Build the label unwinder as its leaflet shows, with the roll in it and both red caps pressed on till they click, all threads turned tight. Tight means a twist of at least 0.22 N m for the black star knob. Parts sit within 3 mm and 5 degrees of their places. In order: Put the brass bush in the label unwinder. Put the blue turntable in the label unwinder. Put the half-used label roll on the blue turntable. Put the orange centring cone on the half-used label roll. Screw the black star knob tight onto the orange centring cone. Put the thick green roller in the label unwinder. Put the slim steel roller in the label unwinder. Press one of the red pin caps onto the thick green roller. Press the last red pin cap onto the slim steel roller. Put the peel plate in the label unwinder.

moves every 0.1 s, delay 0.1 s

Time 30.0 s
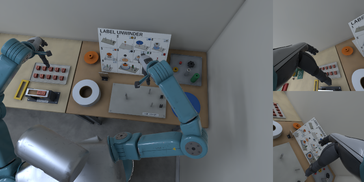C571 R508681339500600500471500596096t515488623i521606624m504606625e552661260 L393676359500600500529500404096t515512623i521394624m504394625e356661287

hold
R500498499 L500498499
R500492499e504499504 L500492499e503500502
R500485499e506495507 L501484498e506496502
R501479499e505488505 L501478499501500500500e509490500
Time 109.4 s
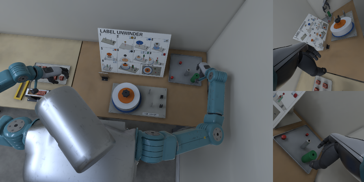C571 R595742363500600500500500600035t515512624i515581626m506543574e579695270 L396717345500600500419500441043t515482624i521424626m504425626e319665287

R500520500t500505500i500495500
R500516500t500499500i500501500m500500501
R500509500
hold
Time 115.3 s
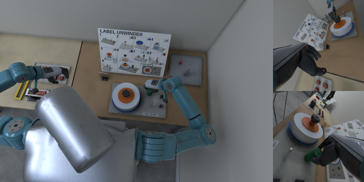C571 R520748339499600500410499544017t515525624i515568625m506545563e575703268 L396717345500600500419500441043t515482624i521424626m504425626e319665287

R500502500
hold
hold
R501500500500501500500t500510498i501491498
R501500500500502500500t500501500i500500501
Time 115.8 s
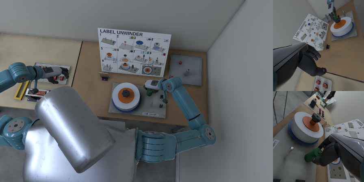C571 R520748339499600501410499544017t515525624i515568625m506545563e575703267 L396717345500600500419500441043t515482624i521424626m504425626e319665287

R500500500500503500500t500499500i500501500
R500498500t500498500i500501500
R500489500500501500500t500498500i500501499
R502479502500501500500t500497500i500502500
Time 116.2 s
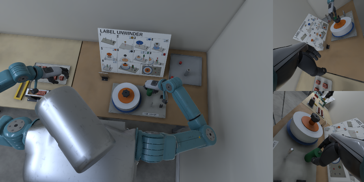C571 R520746339499600501412499547020t515523624i515571625m506545563e576702267 L396717345500600500419500441043t515482624i521424626m504425626e319665287

R512473509500505500500t500492500i500509500m500499504
R524475517499508500500i500508500m500498507
R535486525499510500500m500498507
R542498528500511500500m500499507
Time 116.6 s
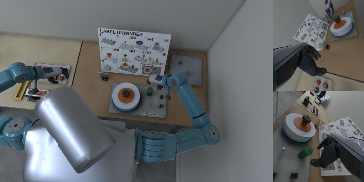C571 R527737344499600500416499554030t515516624i515578625m506544568e577699269 L396717345500600500419500441043t515482624i521424626m504425626e319665287

R545505529500511500500
R545507528500511499500
R545507527500511499500m500501502
R546506527500511499500
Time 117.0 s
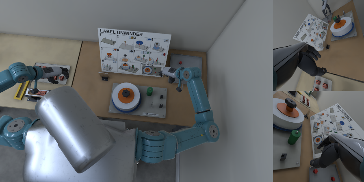C571 R546739356499600500426499567031t515515624i514579625m506543573e577698272 L396717345500600500419500441043t515482624i521424626m504425626e319665287

R547504526500511499500m500500501
R548503524500511499500
R549501522500511499500
R547499521501510499500
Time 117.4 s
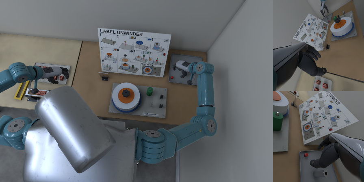C571 R566741367499600499438500578032t515515624i515579625m506543574e575697279 L396717345500600500419500441043t515482624i521424626m504425626e319665287

R541498517501509499500
R532499512500507499500
R519501506500504499500
R508503502
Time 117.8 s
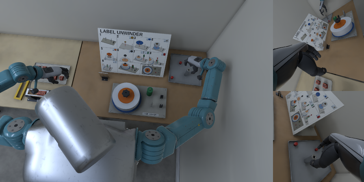C571 R582740373499600500447500585032t515515624i515579625m506543574e573694289 L396717345500600500419500441043t515482624i521424626m504425626e319665287

R502503500500501499500
R501502500
hold
hold
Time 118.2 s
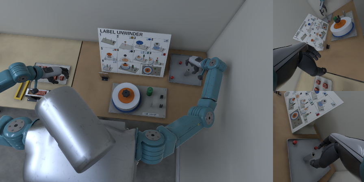C571 R583741373500600500448500585032t515515624i515579625m506543574e573694289 L396717345500600500419500441043t515482624i521424626m504425626e319665287

hold
R500505501t500505500i500495500
R500511501501500499500
R499517501t500505500i500495500
R499520501t501500500i500499500
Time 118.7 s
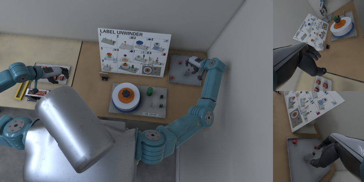C571 R583743373500600500448500585027t515518624i515576625m506543574e572695289 L396717345500600500419500441043t515482624i521424626m504425626e319665287

R500516501t501505499i501494499m500500499
R500509500t500501500i500498500m500501500
Rt500504500i501495500
Rt500510498i501490498m500500497
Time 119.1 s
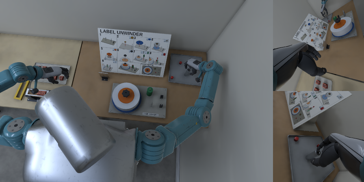C571 R583750373500600500448500585021t515521624i515572625m506544574e570697289 L396717345500600500419500441043t515482624i521424626m504425626e319665287

R500500500t500501500i500498500m499500500
Rt500498501i500504501m500500501
Rt499498501i499502501m500500502
Rt500502501i500497501
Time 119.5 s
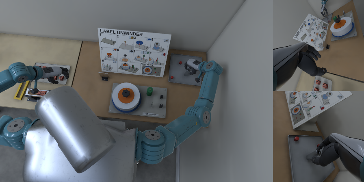C571 R583750373500600500448500585017t515524624i516568625m506544573e570697289 L396717345500600500419500441043t515482624i521424626m504425626e319665287

Rt500505500i500495500
Rt500505500i500495500
Rt500505500i500494500
Rt500504500i500494500
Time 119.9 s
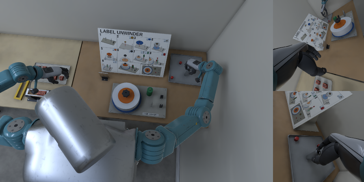C571 R583750373500600500448500585012t515527624i516566626m506544574e570697289 L396717345500600500419500441043t515482624i521424626m504425626e319665287

Rt500504500i500494500
Rt500502499i500495498
Rt501510497i502489496m500500498
Rt501517494i503483493m500500497
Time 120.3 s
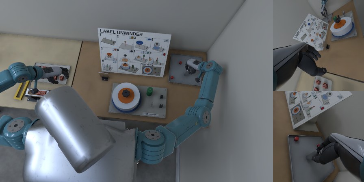C571 R583750374500600500448500585008t515529625i515561626m506544574e570697289 L396717345500600500419500441043t515482624i521424626m504425626e319665287

R500499499t502521493i503482493
R497492497500498500500i503482493m500500497
R492484493500496500500t502519494m500500497
R481482482500491500500m500500497
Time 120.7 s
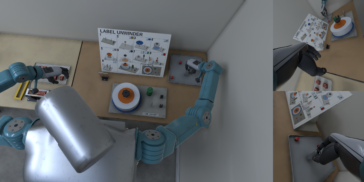C571 R583749373500600500447500585006t515531624i516560625m506544571e571697289 L396717345500600500419500441043t515482624i521424626m504425626e319665287

R470483472500485500500m500500497
R465484467500482501500
R464484466499481501500m500500497
R463484465499481501500
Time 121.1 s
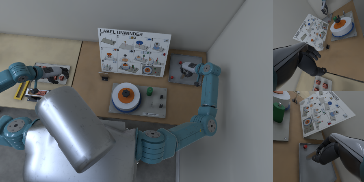C571 R572742363501600501432500573007t515531624i516560625m507544568e576697278 L396717345500600500419500441043t515482624i521424626m504425626e319665287

R463484465499481501500m500500497
R463483466500482501500
R463483466500482501500m500501497e509487483
R463482466499481501500e508486487
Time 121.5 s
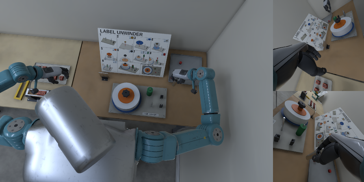C571 R554734347501600501413500550007t515531624i516560625m507544564e581692266 L396717345500600500419500441043t515482624i521424626m504425626e319665287

R464482467499481501500
R464482467499481501500
R464482466499481500500
R463483466500482500500
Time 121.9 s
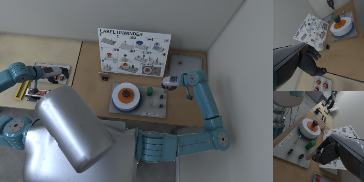C571 R538727332501600500403501524007t515531624i516560625m507545563e583688263 L396717345500600500419500441043t515482624i521424626m504425626e319665287

R464485467500482501500
R470490473499485501500
R477496480499488501500
R487502489500493501500
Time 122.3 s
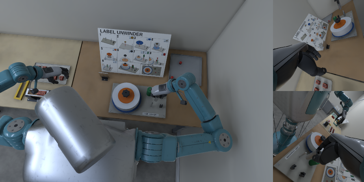C571 R525722319501600500400501501007t515531624i516560625m507545563e583688263 L396717345500600500419500441043t515482624i521424626m504425626e319665287

R495504496500497501500
R499503499
R500502500
hold
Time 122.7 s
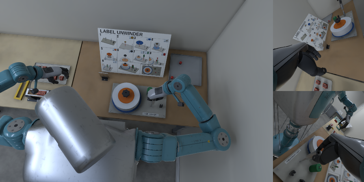C571 R522723317500600500400500496007t515531624i516560625m507545563e583688263 L396717345500600500419500441043t515482624i521424626m504425626e319665287

hold
hold
R499502501500500499500
R499506501
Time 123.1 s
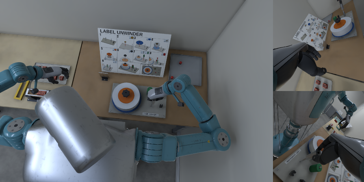C571 R522724318501600500400501496007t515531624i516560625m507545563e583689263 L396717345500600500419500441043t515482624i521424626m504425626e319665287

R499508501
R500509501
R500512500
R500516500
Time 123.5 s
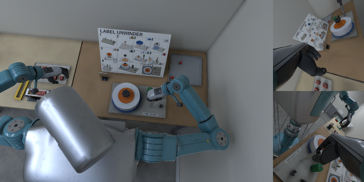C571 R522727318501600500400501496007t515531624i516560625m507545563e582690263 L396717345500600500419500441043t515482624i521424626m504425626e319665287

R500524500
R500530500
R500533500
R500532500
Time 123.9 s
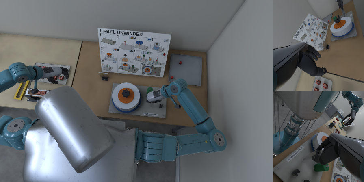C571 R522740318501600500400501496007t515531624i516560625m507545563e580695261 L396717345500600500419500441043t515482624i521424626m504425626e319665287

R500524500500500499500
R500516500
R500509500
R500505500
